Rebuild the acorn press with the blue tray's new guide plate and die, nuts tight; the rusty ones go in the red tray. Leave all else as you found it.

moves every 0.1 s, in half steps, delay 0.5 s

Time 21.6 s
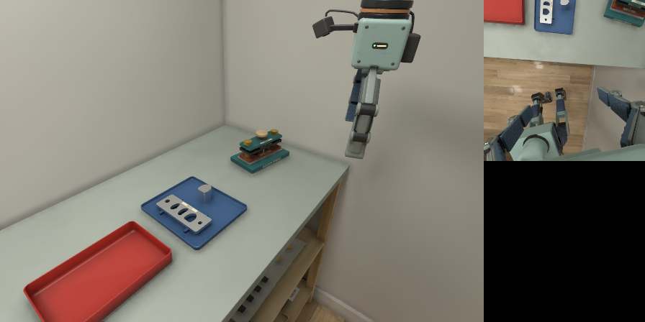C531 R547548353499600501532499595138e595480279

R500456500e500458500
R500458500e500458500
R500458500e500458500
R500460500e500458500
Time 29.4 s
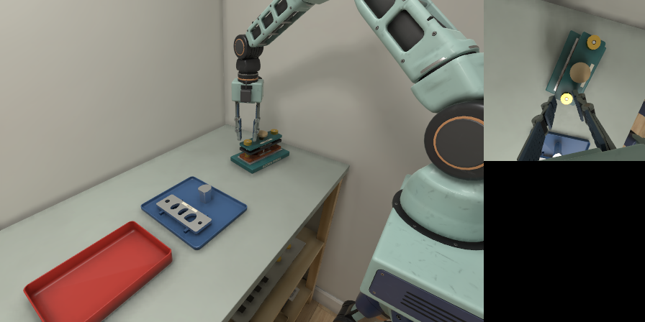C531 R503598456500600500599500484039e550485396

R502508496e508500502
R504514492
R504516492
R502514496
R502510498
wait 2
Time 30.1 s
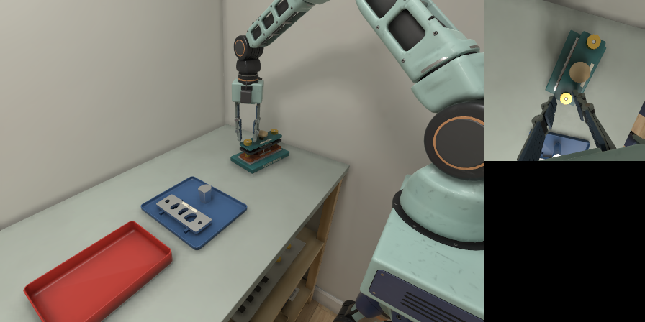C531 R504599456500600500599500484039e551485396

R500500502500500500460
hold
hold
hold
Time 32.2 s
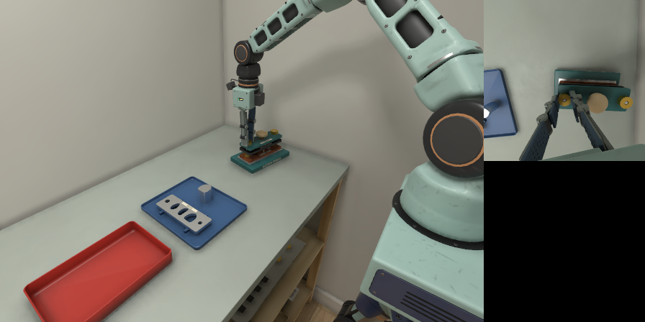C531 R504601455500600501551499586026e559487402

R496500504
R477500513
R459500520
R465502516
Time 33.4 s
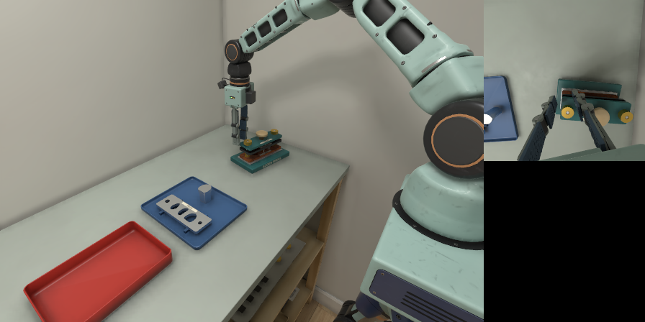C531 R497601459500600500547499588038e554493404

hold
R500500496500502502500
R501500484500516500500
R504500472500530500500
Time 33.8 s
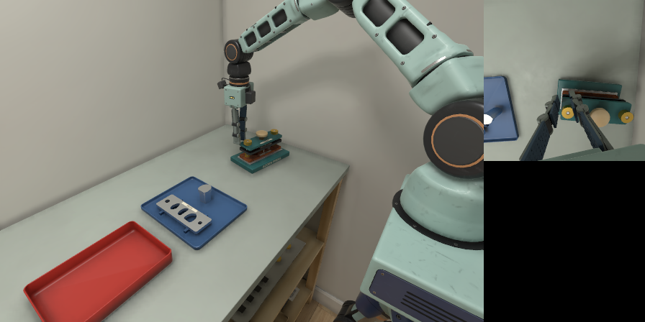C531 R497601459500600500547499588018e554493404

R508498468500534500500
R514500469500536500500
R526500469498536498500
R529500478498536498500
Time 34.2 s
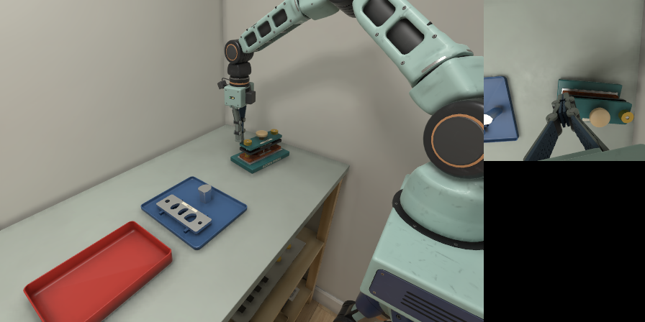C531 R497601458500600500548500588000e555493404

R529500488500536498500
R532500496500536498500
R540500506500538498500
R541500520500538498500
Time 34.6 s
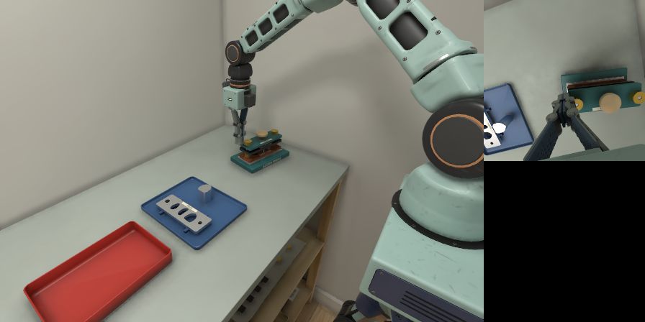C531 R497601452499600501567500574000e554487400

R531502528500536500500
R520500529502538500500
R512500537504538498500
R499502548504536500500
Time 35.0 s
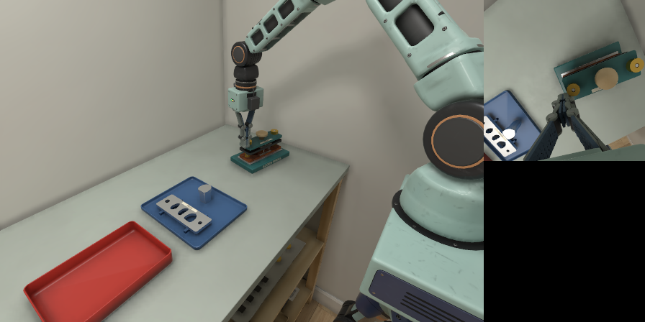C531 R502601448499600500584500554000e555483397

R486502541502536500500
R484500531502536500500e487522513
R475498525502536500500
R463500518502536502500
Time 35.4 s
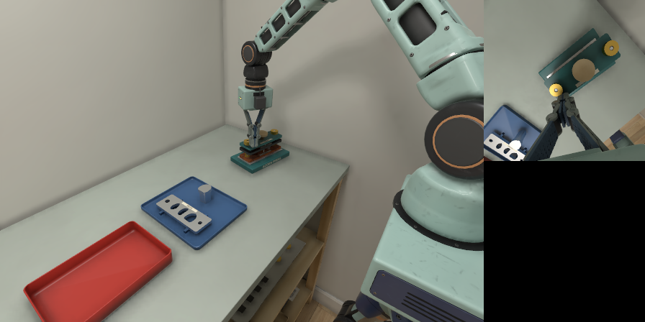C531 R510601450500600499596500528000e557482396

R458500508502536502500
R464500502500536500500
R468500494500536500500
R467500482500536502500
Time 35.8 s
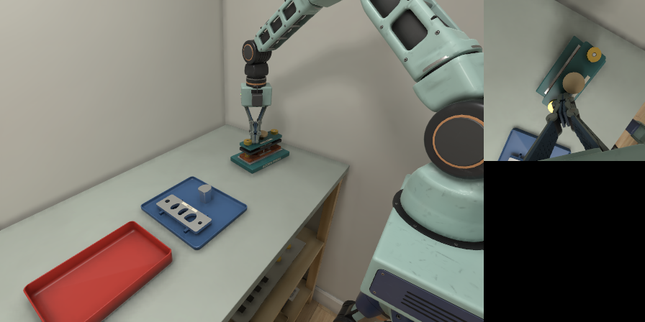C531 R510601458501600500600499501000e554486399

R472500468500536502500
R482500463500536500500
R492500469500536500500
R500502470498536500500
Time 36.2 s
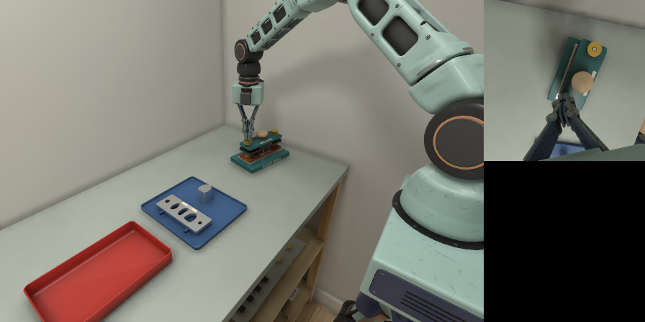C531 R504601461501600500597499474000e549490399

R512502467498536498500
R526502469498536498500
R531502480498536498500
R529500484498536498500
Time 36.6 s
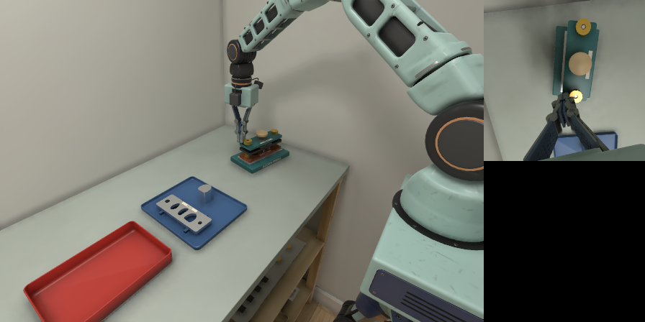C531 R498601457500600501586501449000e545488395

R532500496500536498500
R540500508500538498500
R539500522502536498500
R531500526502536500500
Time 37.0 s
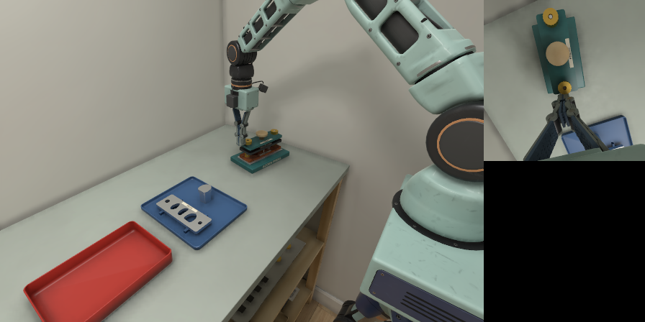C531 R499601451499600501569501428000e543484391

R520502529502536500500
R512502539502536498500
R499502546502536498500e495522516
R488502539502536500500
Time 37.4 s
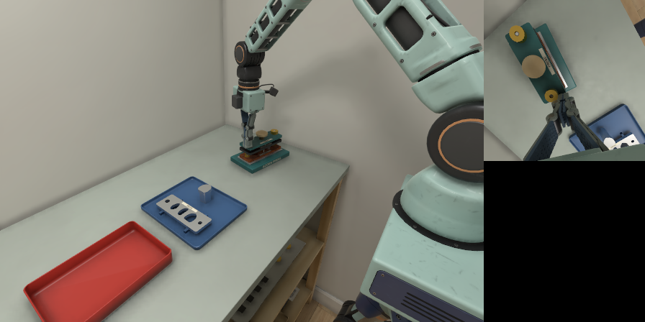C531 R505601448500600500547500412000e544481389

R482500529502536502500
R475498527502536502500
R463500520502536502500
R458500508502536500500
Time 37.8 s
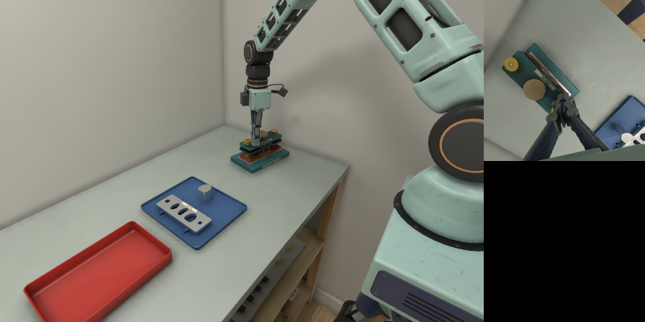C531 R511601453500600500521500402000e544482390

R464500500502534500500
R466502496500534502500
R469502482500536502500
R473502473500534500500
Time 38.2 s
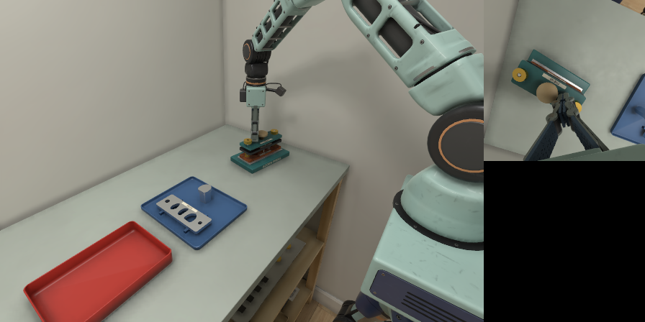C531 R509601460501600500494500400000e542487393

R485504475498520500500
R496502492
hold
hold
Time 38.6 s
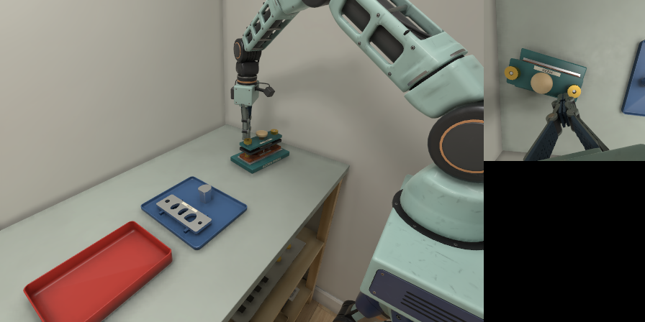C531 R502601462500600501468501405000e537490392

R496500504500500498500
R492500506500500498538
R492500504500500500500
hold
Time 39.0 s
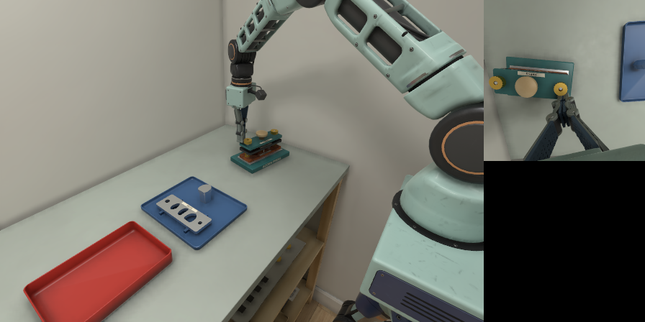C531 R498601457500600500453500412000e535489389

hold
hold
hold
R502500500
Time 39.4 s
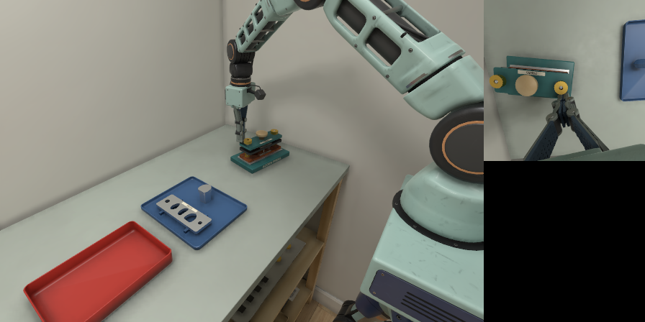C531 R498601458500600500453500412000e534491390

R512498493
R525496487
R529494486
R527494485
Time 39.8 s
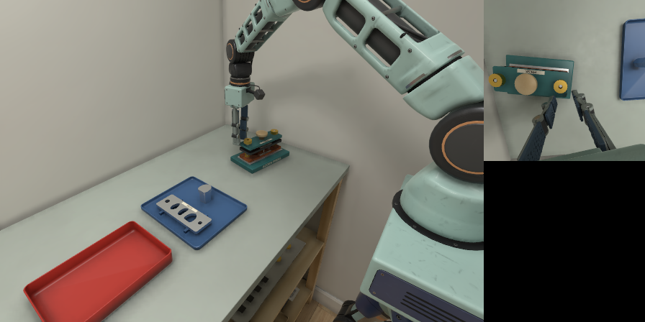C531 R497601458500600500453500412038e534491390

R517498491
R506498496
hold
R500500500
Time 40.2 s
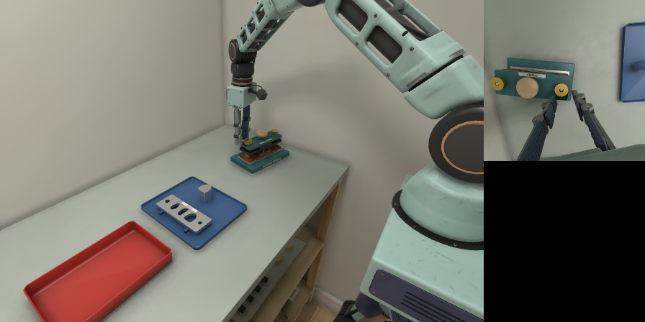C531 R500601457500600500453500412038e535488389

R500502500500500500462
hold
R500500500
hold
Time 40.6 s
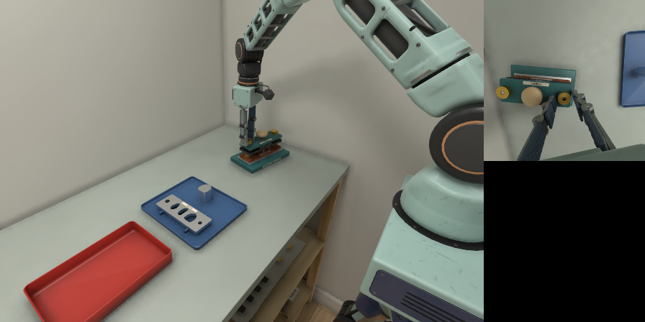C531 R504600455500600500453500412038e537485387

hold
hold
hold
hold
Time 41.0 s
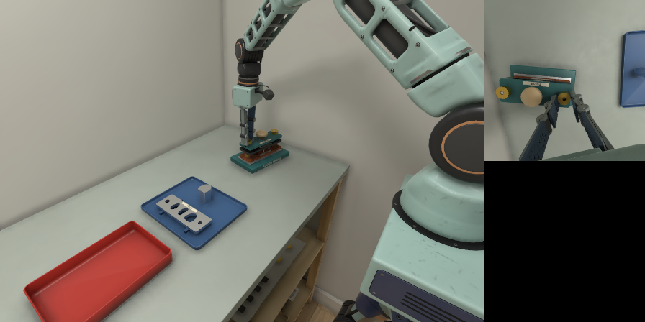C531 R504600455500600500453500412027e537485387

R500494500500458500500
R500488500500416500500
R502488500500400500500
R502488502500400502500
R502488502498400502500e533494520
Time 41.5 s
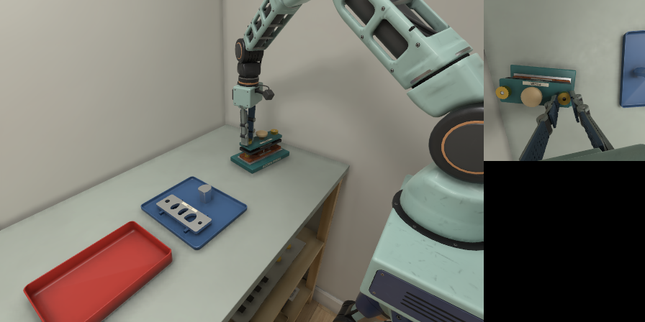C531 R504600455500600500453500412026e537485387

R502488502498400500500e533496520
R500488502500400500500
R500496502500402502500
R500502502498400502500
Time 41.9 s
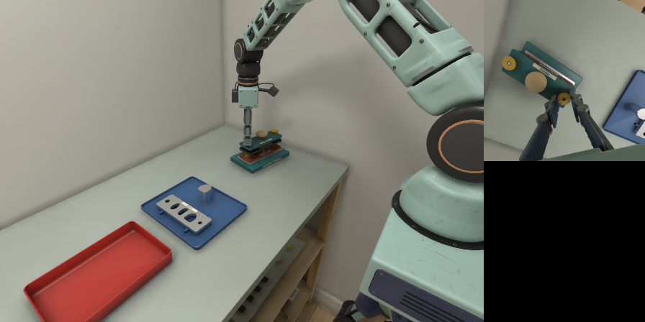C531 R504600455500600500510500401026e540484389

R500502502500406502500
R500500504500442500500
hold
R498500504502498500500
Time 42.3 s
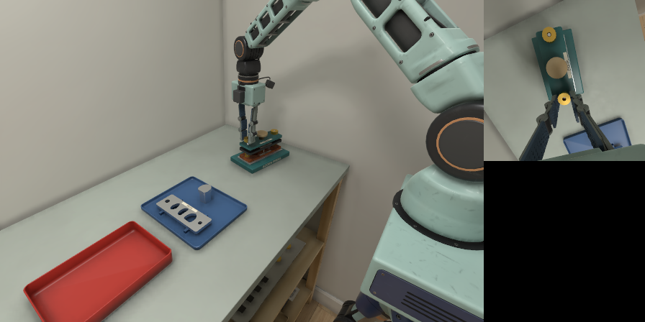C531 R504598455500600500575500434026e546483393

R498500504502500502500
hold
hold
R498486502
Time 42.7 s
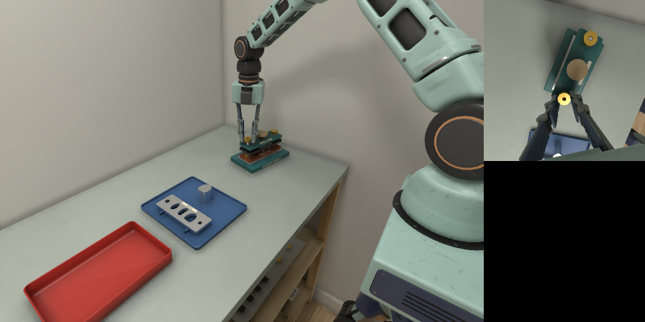C531 R504598455501600499598499483026e550484395

R500472498
R505472474502498500500
R511488445500494500500
R512508423498492500500
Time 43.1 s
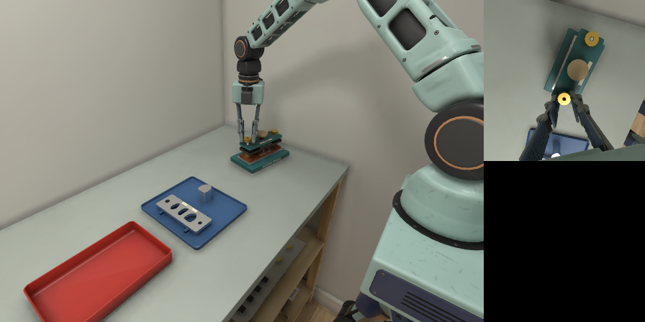C531 R504598455500600499599500484026e551484396

R515526411498492500500
R517534407498490498500
R517534407498490498500
R517534411500490500500
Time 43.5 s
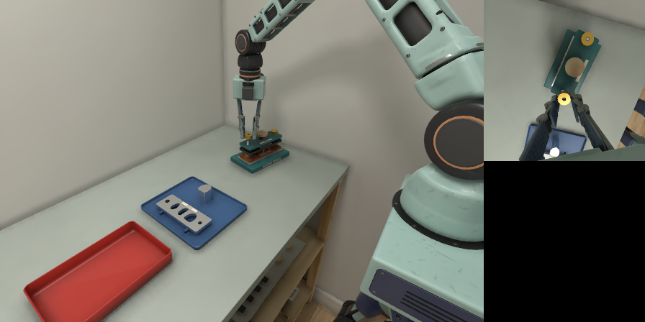C531 R505594451500600501599500485026e552480393

R519536409500488500500e505482476
R519534409498488500500
R517534409498490500500
R517536411498490500500
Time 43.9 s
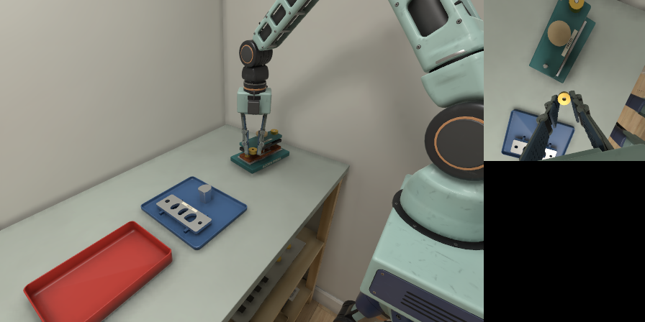C531 R508599432500600501600500492026e554472385

R517540417498490500500
R511544441500492500500
R506548466
R503542486
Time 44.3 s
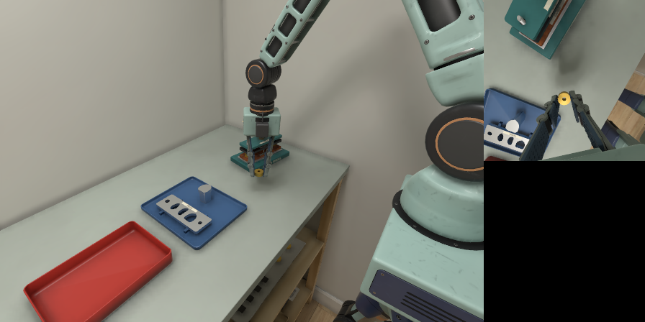C531 R512606414500600501600500500026e554468379

R500526498
R500516500
R500512500
hold
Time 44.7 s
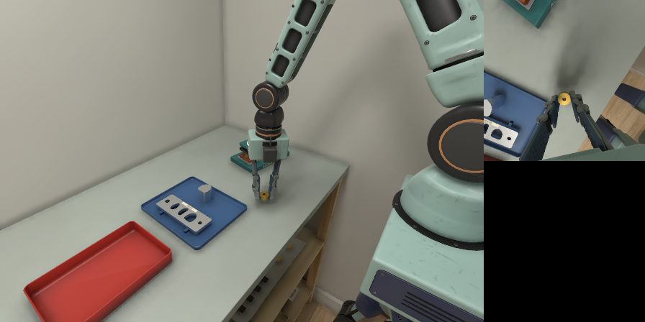C531 R515615398499600501600501506026e550467375

hold
R500504502500500500514
hold
R500502500
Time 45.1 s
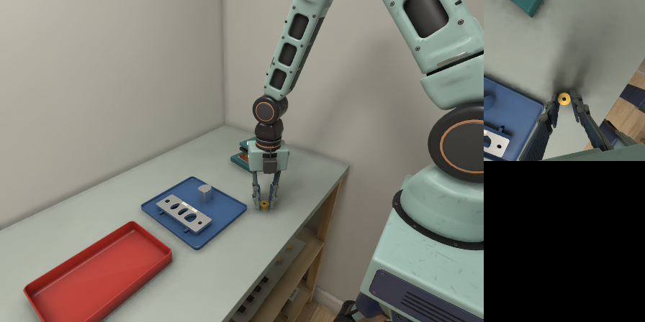C531 R515622396500600500600500507026e545471377

hold
hold
hold
R500484500
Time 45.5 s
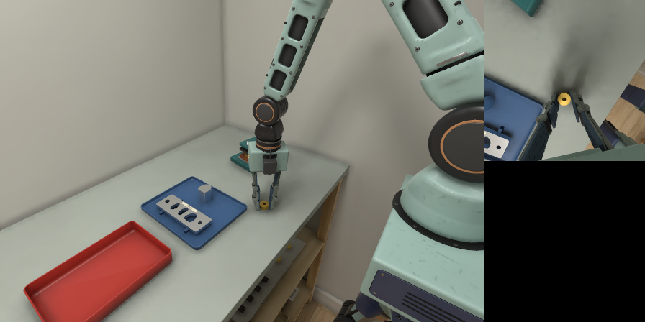C531 R515623396500600500600500507032e545472378

R500466502
R501444510
R505432524498502500500
R509436553498508500500
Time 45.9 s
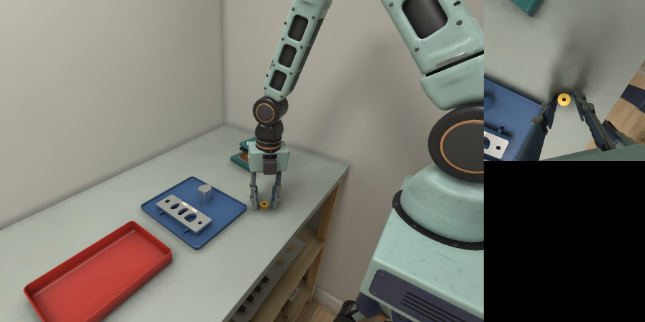C531 R515623396500600501600500507040e544472378

R514450579500514500500
R517462595500516498500
R517470599500516498500
R517474597500516500500
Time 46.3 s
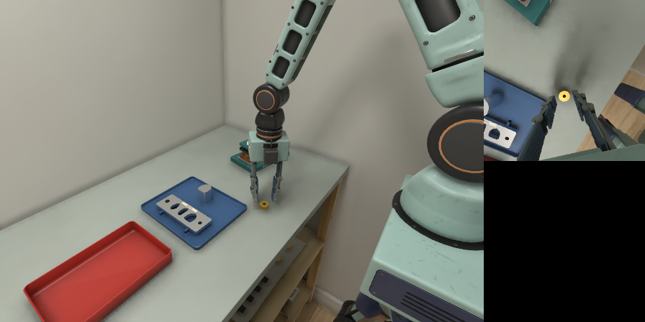C531 R515614397500600501600500507040e549467375

R519472597500516500500e520516535
R519472595500514500500
R517470599502514500500
R517472597502516500500
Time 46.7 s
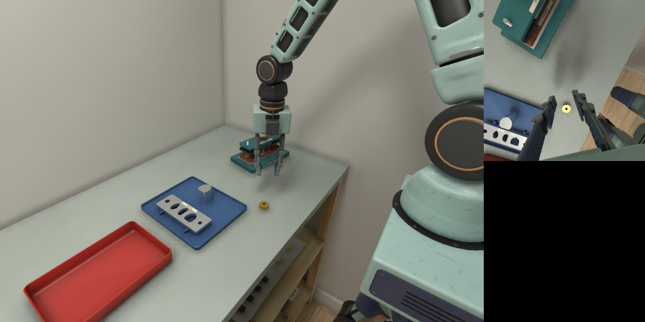C531 R518603415500600500600500497040e558464375

R517472597502516500500
R519472597500516500500
R517470599502516500500
R517474599502516500500
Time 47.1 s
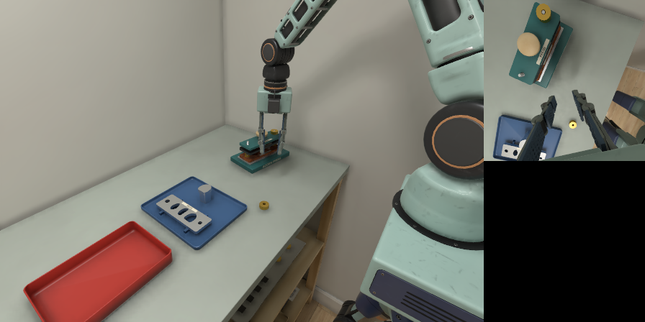C531 R522597436500600499599500485040e562468383

R517484595502516500500
R514514575502512500500
R509542553502506500500
R503546526502502500500
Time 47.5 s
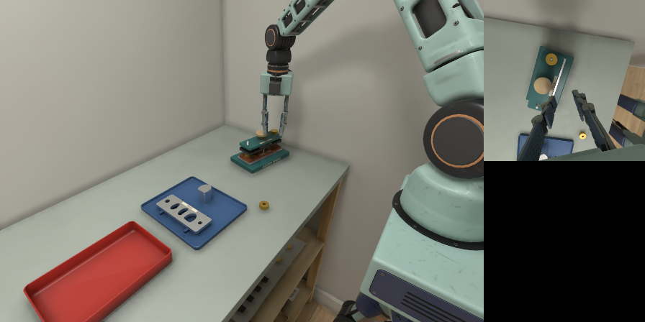C531 R526590457500600499596500473040e563474391

R500534508
R500516500
R500506498
hold
